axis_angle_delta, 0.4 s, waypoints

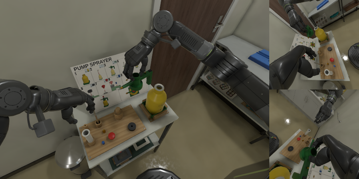R 510 -28 318, 1 1 -100, -6 100 1, 28, tips 15 25 124, 24 68 125, 7 68 125, -10 43 56, -22 42 51. L 438 222 301, 0 0 -100, -35 94 0, 44, tips 15 -17 124, 24 -76 125, 6 -76 125, -10 -40 66, -22 -39 59. Base. Camera 165 182 703, 55 -33 -76, -48 -88 3

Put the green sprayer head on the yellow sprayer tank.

right position: -2.1 -9.9 0.1; rotation: -0.03 0.01 1.00 8.6; gripper: 1.4; thumb: 0.2 2.1 -0.6; index: -0.2 -1.0 -0.3; middle: 0.0 -1.1 -0.4; ring: 0.0 0.0 0.0; little: 0.1 -0.1 0.1
left position: 0.0 0.1 0.0; gripper: 4.5; thumb: 0.0 0.0 0.0; index: 0.0 0.0 0.0; middle: 0.0 0.0 0.0; ring: 0.0 0.0 0.0; little: 0.0 0.0 0.0
base: 0.0 0.0 0.0
